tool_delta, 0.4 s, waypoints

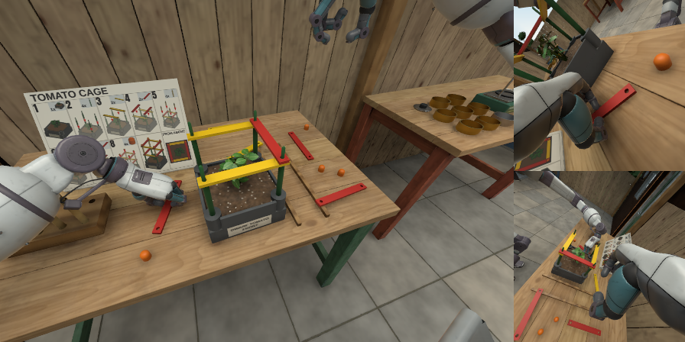R 181 100 533, 0 100 0, -98 0 -22, 24, tips 24 28 133, 25 89 135, 9 55 92. L -265 492 378, 3 96 26, -100 3 1, 8, tips 24 -36 133, 26 -76 135, 9 -54 89. Base. Head -32 43. Camera 494, 0 68 73, 100 0 0

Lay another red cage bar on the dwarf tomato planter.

R500500500500500500501t500499500i500500499m500500500 L496500489500501499492t501495499i500503499m500500499 B500500500 E501500
